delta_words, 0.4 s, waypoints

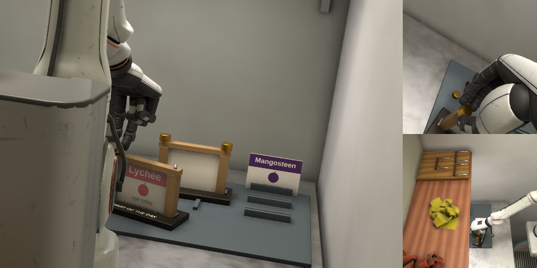R -128 412 1336, 1 100 4, 32 -4 95, 16, tips 21 47 176, 34 84 178, 9 84 178, -14 61 80, -31 59 73. Base. Camera 563, 3 27 96, 99 -12 0

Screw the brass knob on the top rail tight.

R left 1 down 1 cw 25 close 15t502514496i499492498m499492497r500500500l501500501 B500500500
